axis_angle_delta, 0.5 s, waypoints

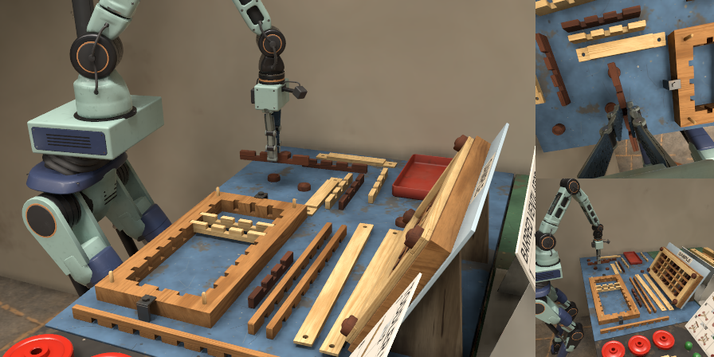R 406 154 98, 0 0 -100, -3 -100 0, 11. Base. Camera 871 -1296 658, -29 88 -38, 95 30 -3

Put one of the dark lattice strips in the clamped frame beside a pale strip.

position: -0.4 -20.0 -0.5; rotation: 0.02 0.04 -1.00 4.5; gripper: 0.0
